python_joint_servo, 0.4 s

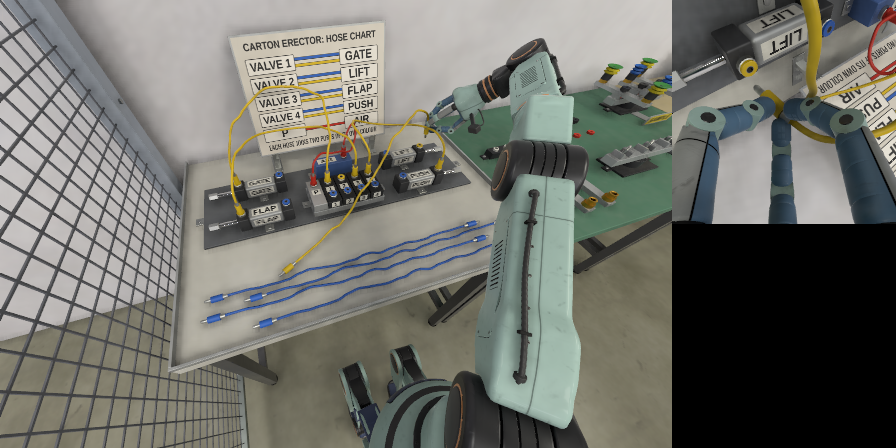R joints 39 56 25 49 90 -89, 631 -290 142, 44 52 -74, 47 57 67, 9, tips 0 -17 147, 10 3 145, -10 3 145. Torso joints 161. Base. Head -17 53. Camera 52 188 553, 58 -18 -80, -29 -96 0
arm.servo_j([0.683, 0.970, 0.430, 0.863, 1.564, -1.550])
arm.gripper.move(0.009)
arm.move_thumb(0.000, -0.017, 0.147)
arm.move_index(0.010, 0.003, 0.145)
arm.move_middle(-0.010, 0.003, 0.145)
torso.move(0.161)
base.move(0.000, 0.000, 0.000)
head.move(-0.297, 0.923)

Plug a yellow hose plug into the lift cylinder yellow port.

arm.servo_j([0.678, 0.984, 0.435, 0.875, 1.552, -1.555])
arm.gripper.move(0.000)
arm.move_index(-0.001, 0.002, 0.140)
arm.move_middle(0.001, 0.001, 0.140)
